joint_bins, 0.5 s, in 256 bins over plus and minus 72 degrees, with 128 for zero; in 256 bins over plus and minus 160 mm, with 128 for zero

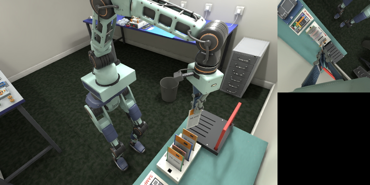R joints 10 30 21 79 -11 73 -53, 575 41 278, 0 0 -100, -91 42 0, 1. Torso joints 407. Base. Camera 733 -361 746, -57 47 -67, 71 70 -10

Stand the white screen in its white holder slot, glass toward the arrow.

118 126 108 129 138 126 214 0 128 128 128 128
